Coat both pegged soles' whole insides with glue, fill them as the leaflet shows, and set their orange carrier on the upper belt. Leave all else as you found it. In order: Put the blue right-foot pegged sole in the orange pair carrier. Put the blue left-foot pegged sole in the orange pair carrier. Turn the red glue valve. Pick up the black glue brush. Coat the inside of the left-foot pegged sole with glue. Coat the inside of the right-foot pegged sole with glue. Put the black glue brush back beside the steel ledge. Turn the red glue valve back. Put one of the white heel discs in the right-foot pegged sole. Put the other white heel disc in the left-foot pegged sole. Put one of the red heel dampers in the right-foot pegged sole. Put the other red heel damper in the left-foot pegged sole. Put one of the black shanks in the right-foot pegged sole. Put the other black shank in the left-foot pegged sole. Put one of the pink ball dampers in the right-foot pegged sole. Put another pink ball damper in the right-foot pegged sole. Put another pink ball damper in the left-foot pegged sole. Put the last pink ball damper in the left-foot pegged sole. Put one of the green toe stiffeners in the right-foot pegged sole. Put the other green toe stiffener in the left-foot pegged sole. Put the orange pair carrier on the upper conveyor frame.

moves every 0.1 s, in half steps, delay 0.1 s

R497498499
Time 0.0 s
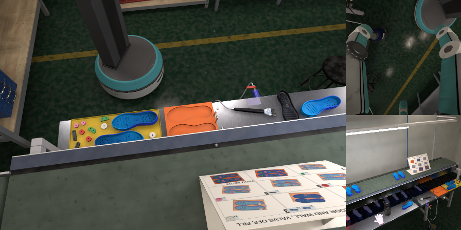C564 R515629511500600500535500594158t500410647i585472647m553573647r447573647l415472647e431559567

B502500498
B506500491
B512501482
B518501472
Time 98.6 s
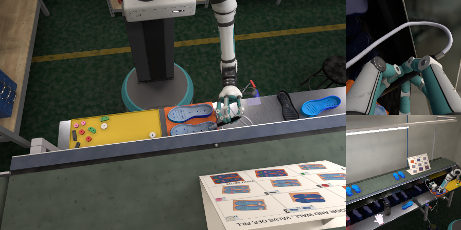C564 R563718348496517402406465498016t500490639i511491641m509517643r492518644l489491641e533614438

R496498495
R506498519
R507496530t501509494
R497496528t501509494
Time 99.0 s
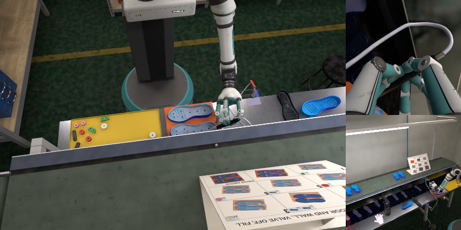C564 R562718348496517402406465498016t500490639i511491641m509517643r492518644l489491641e533614438

R483498527t501509494
R474496526t501509494r500466478
R471482513501500506500t501509494
R470470496500500511500t501509494
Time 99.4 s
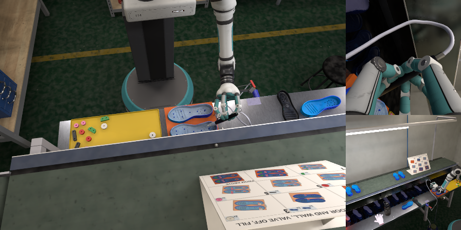C564 R560718353496517402406465498016t500490639i511491641m509517643r492518644l489491641e534612440

R480476494t501509494
R490488498501500502500t501509494
Rt501509494
Rt501509494
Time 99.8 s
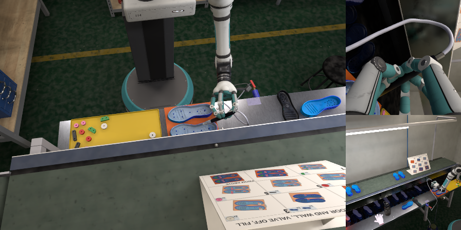C564 R556713352496518402408460497016t500490639i511491641m509517643r492518644l489491641e531608440

R496494502501498502500t501509494
R490478502516488511500t501509494
R479460503533478520500t501509494
R470452502543468527500t501509494
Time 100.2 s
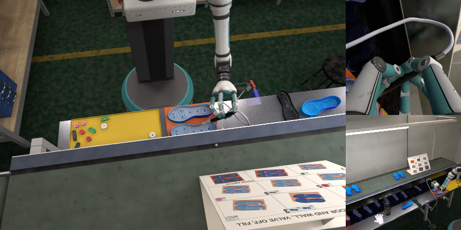C564 R555711353500525403411456488016t500490639i511491641m509517643r492518644l489491641e525598441

R469454503547460532500t501509494i491525488
R468458501544456535500t501509494
R468460501539452535500t501509494
R468466501537448534500t501509494
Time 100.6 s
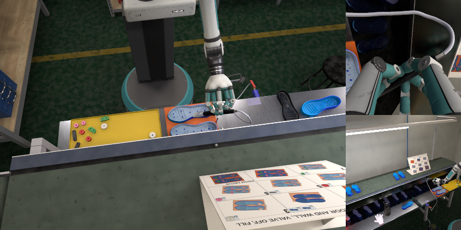C564 R549703353517556419433446449016t500490639i511491641m509517643r492518644l489491641e506579447

R466470502533446536500t501509494
R466474502529446535500t501509494
R468476501527446532500t501509494
R467480499526446534500t501509494
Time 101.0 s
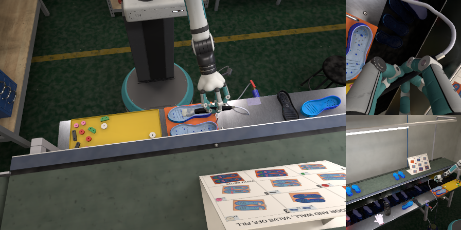C564 R544698354526576440469448421016t500490639i511491641m509517643r492518644l489491641e496573450

R462484499526446534500t501509494
R461486500526446534500t501509494
R465486500526444534500t501509494
R465486500527444536500t501509494
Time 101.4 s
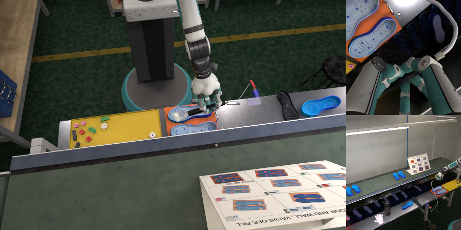C564 R537695355524591467516462409016t500490639i511491641m509517643r492518644l489491641e491573448

R463486501527446536500t501509494
R461488502527450532500t501509494
R461488502525456528500t501509494
R475492502517474519500t501508494l509523489
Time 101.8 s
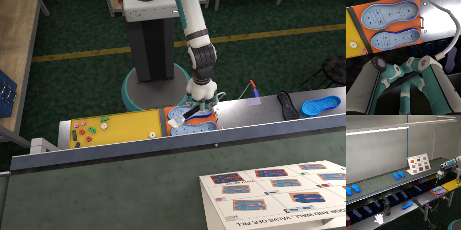C564 R528693356507599492558489419016t500490639i511491641m509517643r492518644l489491641e492577442

Rt501509494
Rt501509494
R498498501500500500500t501508494
R498498501t501508494
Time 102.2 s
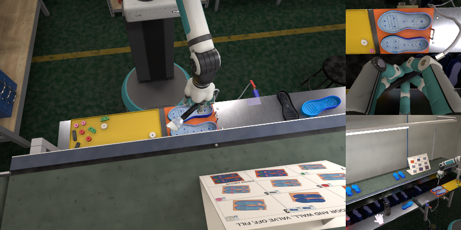C564 R525692356500600500567500426016t500490639i511491641m509517643r492518644l489491641e493580440

R500500500497502499500t501508494
R507504497489516490500t501508494
R516508491477532477500t501508494
R517512488469546470500t501508494
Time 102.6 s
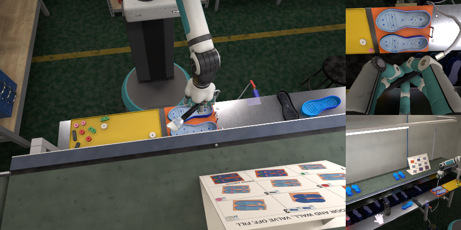C564 R527693355505600495561493421016t500490639i511491641m509517643r492518644l489491641e492578442

R519514488466552467500t501508494
R519516489465554465500t501508494
R518518490465556465500t501508494
R516518491467558464500t501508494
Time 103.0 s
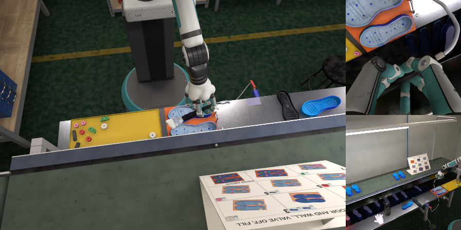C564 R532697351520592466522462410016t500490638i511491641m509517643r492518644l489491641e491574447

R516518493466556462500t501508494
R515522494464556463500t501508494
R515524494463554466500t501508495
R515528495459552466500t501508495
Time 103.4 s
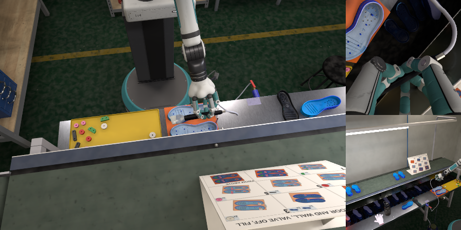C564 R535701348522574436473441424016t500490638i511491641m509517643r492518644l489491641e496576445

R515530495456550465500t501508494
R514536496452548466500t501508494
R511538495450544470500t501508494l508523489
R512540497449538472500t501508494
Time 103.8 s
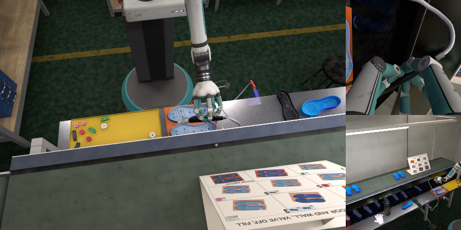C564 R538708346508545411436434461016t500490638i511491641m509517643r492518644l489491641e511590437

R510538498450530476500t501508494
R505526502468518486500t501508494r501466478
R499510503487506495500t501508495
Rt501508495
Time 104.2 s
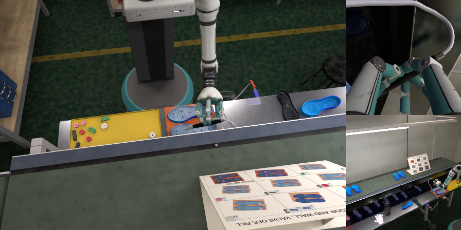C564 R540714345496518402422438492016t500490638i511491641m509517643r492518644l489491641e522606432

Rt501508495
Rt501508494
Rt501508494m497467477
R501498502t501508494
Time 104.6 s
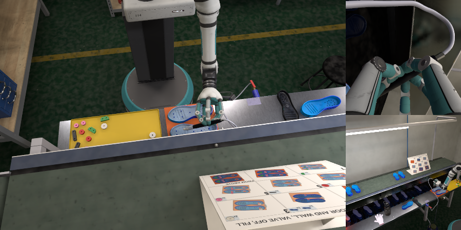C564 R540714345496517402422438492016t500490638i511491641m509517643r492518644l489491641e522606432

R501498502t501508495
Rt501508495
Rt501508495
Rt501508495
Rt501508494
R499510487t501508494
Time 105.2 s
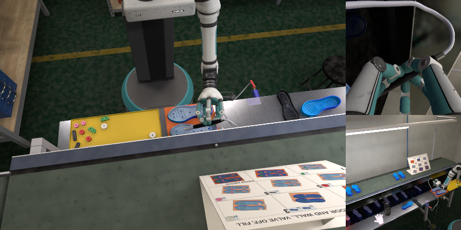C564 R540714345496518402422438492016t500490639i511491641m509517643r492518644l489491641e522606432

R500536461t501508494
R501548452499500503500t501508495
R501536473500500500500t501508495
R503516492t501508495
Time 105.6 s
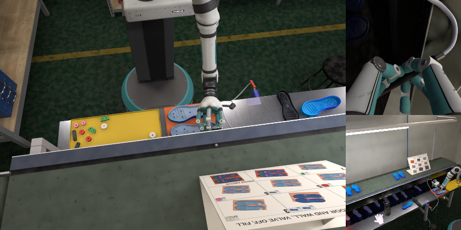C564 R541722337495517402423437493016t500490639i511491641m509517643r492518644l489491641e522614428

R506502493t501508494
R497500488501500502500t501508494
R480504489501498506500t501508495l508523490
R467506495500498511500t501508495
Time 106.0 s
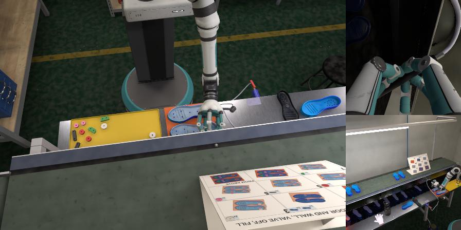C564 R541723335495518402423437492016t500490638i511491641m509517643r492518643l489491641e522617427

R462508503499498513500t501508495
R477504503t501508495
R504496500499500498500t501508495
R525488498498502490500t501508495
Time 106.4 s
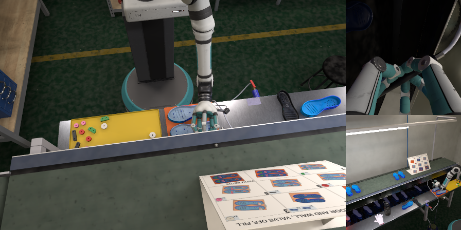C564 R536725335495518402427432491016t500490639i511491641m509517643r492518644l489491641e520618425

R534486503498502486500t501508495
R528480509499502487500t501508494
R518464516500502489500t501508494
R519458529500500489500t501508495
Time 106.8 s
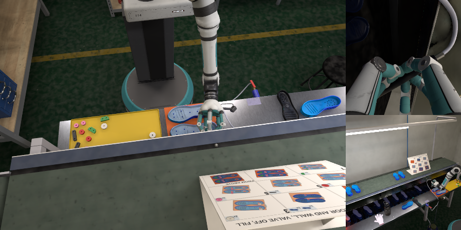C564 R542721336495517402422438493016t500490639i511491641m509517643r492518644l489491641e522616427

R529466546498502486500t501508494
R537480560498504481500t501508494
R542492567499504478500t501508494
R533508555498504481500t501508495
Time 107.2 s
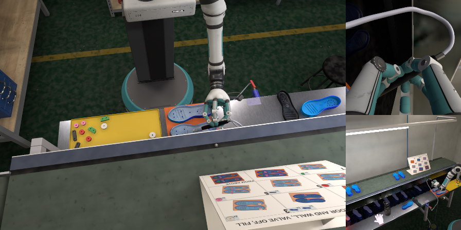C564 R549716346496517402415448494016t500490639i511491641m509517643r492518644l489491641e526610434

R519528529499502487500t501508495
R516534511500502491500t501508495
R529512507499502487500t501508494
R537494505499502483500t501508494
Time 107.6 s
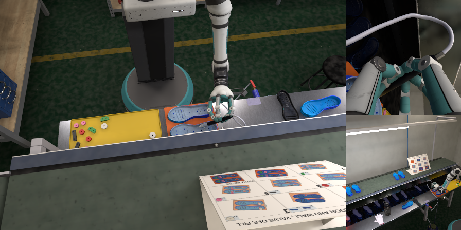C564 R555721352496517402410456496016t500490639i511491641m509517643r492518644l489491641e532613437

R532490499500502485500t501508495
R514484492499502494500t501508495
R489464490500500504500t501508495
R460466478500498515500t501508494
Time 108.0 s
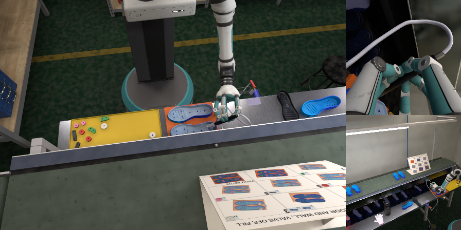C564 R560717351496517402408462497016t500490639i511491641m509517643r492518644l489491641e533612439

R435500456500494526500t501508494
R437532451501494528500t501508494
R468538472t501508495
R511524500500500496500t501508495
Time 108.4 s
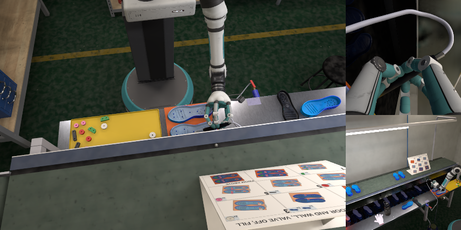C564 R549721342496517402415448494016t500490639i511491641m509517643r492518644l489491641e527615432

R548500514499504478500t501508495
R563486518499506472500t501508495
R555486520498504477500t501508495
R529480516499502487500t501508494
